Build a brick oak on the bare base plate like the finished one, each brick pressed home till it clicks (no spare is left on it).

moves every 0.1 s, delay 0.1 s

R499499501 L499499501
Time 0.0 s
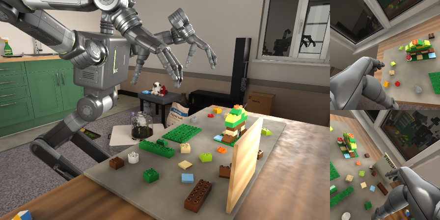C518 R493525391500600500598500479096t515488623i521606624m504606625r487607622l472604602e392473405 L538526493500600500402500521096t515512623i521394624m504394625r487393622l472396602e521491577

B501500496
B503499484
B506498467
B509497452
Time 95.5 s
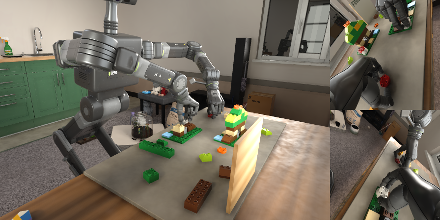C518 R521583469500600500561500579023t515526624i524563625m506564624r490543556l478542551e453506402 L558591503500600500493500600026t516482606i516424607m506456575r490460567l478460559e543514598

hold
hold
L499501500
L499502500
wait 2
Lt501496501i500504501
L500501500t501496500
Li501505500
L499500500t501498500i501505500
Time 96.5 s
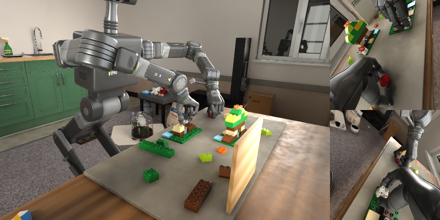C518 R521583469500600500561500579023t515526624i524563625m506564624r490543556l478542551e453506402 L558591503500600499493501600022t516479606i516426608m506456575r490460567l478460559e543514598

L499500500t500498500i500505500
Li500504500
Lt500497500i500504501
Lt501497500i501505500
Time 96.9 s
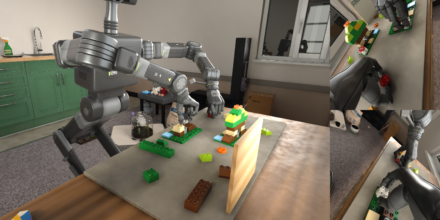C518 R521583469500600500561500579023t515526624i524563625m506564624r490543556l478542551e453506402 L558591503500600500493500600017t517476607i517432608m506456575r490460567l478460559e543514598

Lt500501500i500501500
L499501500t500496498i501505497m500500498r500500498l501500499
Lt501489496i502510495m500500497r500500497l501500497
Lt501485495i502514494m500500497
Lm500500497r500500497
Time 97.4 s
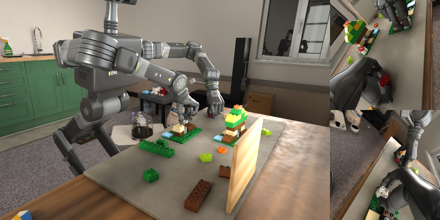C518 R521583469500600500561500579023t515526624i524563625m506564624r490543556l478542551e453506402 L558591503500600500493500600015t517475606i517433607m506456572r490460564l479460557e543514598

Lt502484495i503515494m500500497r500500497l500500498
Lm500500497l500500498
L500500499m500500497r500500497l500499498
Lt501484494m500500497l501499498
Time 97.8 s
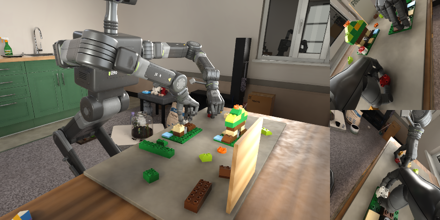C518 R521583469500600500561500579023t515526624i524563625m506564624r490543556l478542551e453506402 L558591503500600500493500600015t517475607i519433608m506456568r490460561l479460555e543514598

R497508499t502525492i498489496m500489496 Lm500500497r500499497l500499498
R498504499t501509498i499496499m500496499
R498500500t500499500i500501500m500501500 Lm500500497r500499498l500500498
R498498500t500499500i500501500m500501500 L499496499
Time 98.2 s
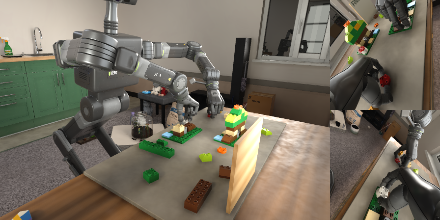C518 R521583469500600500561500579025t515524624i524564625m506565625r490543556l478542551e453506402 L558591503500600500493500600015t517475607i519433608m506456565r490459558l478459553e543514598

R498497500500500500500t500498500i500502500m500501500 L499491499
R499491499t500498500i500502500m500502500e499491501 L496484497500502500500m500499499r500499499l500499499
R499484497500502499500t500495500i500506500m500506500r500499501l500499501e497486500 L491480495500505500500
R503477487498506498500t500495500i500508500m500508500r500497503l501498503 L484480489500509499500
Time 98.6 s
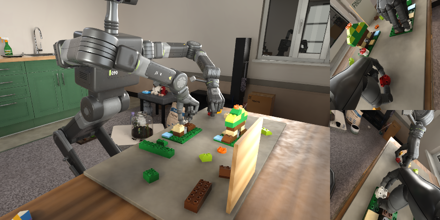C518 R522579468500600500562500579032t515521624i524568625m506569625r490543556l478541551e452503402 L557586502500600500496500600015t517475607i519433608m506456563r490458557l478458551e543512598

R507477475497511497500t500497500r500498506l500498505 L477484484500511500500t502484493r499499499
R511478462497515496500r500499504 L470487478500514500500
R512483456496517496500r500500503 L466491476500516500500
R511487453495518496500r500500502l501500502e485481496 L463493471500518500500e514496470
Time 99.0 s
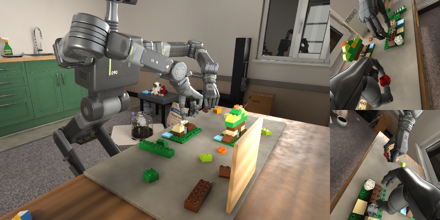C518 R526571455504600495575500566041t515518624i524574625m506575625r490540561l478539556e446495399 L546581494500600500514500599015t517475607i519433608m506455563r490458556l478458551e546511592

R510490455495518496500r500500502e488481499 L464492469500519500500e515495464
R508494456495518496500r500500502l500500502 L466491466500520500500e515495459
R507498458494518496500r500500502l500500502 L467490464500519500500e513497456
R506500458493518497500r500500502 L467492461500519500500e512499453
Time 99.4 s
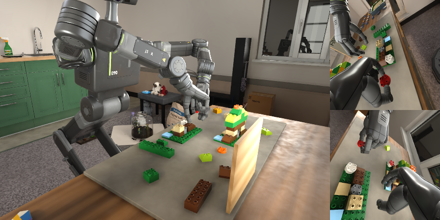C518 R529569437507599486589500545041t515518624i524574625m506575625r490540564l478539558e442489399 L533577481500600500540500592015t517475607i519433608m506455563r490458556l478458551e551509577

R506501458494518497500r500500502 L467497462500517500500e509502451
R507502458494518498500 L475505470500514500500e505506458
R508501458493518498500l500500501 L483509480499510500500
R510501459493518499500e501511497 L491511491499506501500
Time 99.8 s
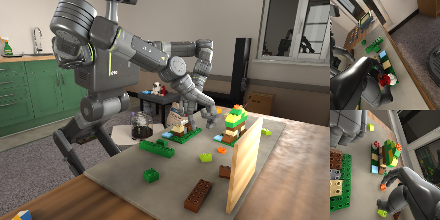C518 R532570419505597476598500521041t515518624i524574625m506575625r490540566l479539559e441487399 L522578468500600500558499581015t517475607i519433608m506455563r490458556l478458551e554510560

R511501458493518499500e504519496 L496509497500503500500
R512500456493518499500e506514499 L499505500
R513500454493518499500e511508504 L499502500
R514502453494518500500e518508508
